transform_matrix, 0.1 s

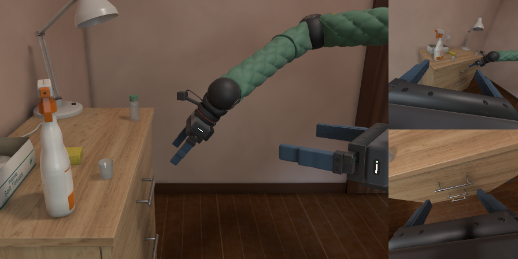R 848 -322 192, 62 0 -79, 0 -100 0, 109. L 639 177 425, 77 -63 -10, -64 -77 -4, 110. Camera 801 692 637, 0 -94 -35, -100 0 0
right matrix: 0.787 -0.001 0.616 0.848 0.000 -1.000 -0.002 -0.322 0.616 0.002 -0.787 0.192; gripper: 0.109
left matrix: 0.048 -0.637 0.770 0.639 -0.095 -0.770 -0.631 0.177 0.994 -0.043 -0.098 0.425; gripper: 0.110

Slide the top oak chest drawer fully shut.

right matrix: 0.790 -0.001 0.613 0.842 0.000 -1.000 -0.002 -0.322 0.613 0.002 -0.790 0.195; gripper: 0.110
left matrix: 0.048 -0.637 0.770 0.640 -0.095 -0.770 -0.631 0.177 0.994 -0.043 -0.098 0.425
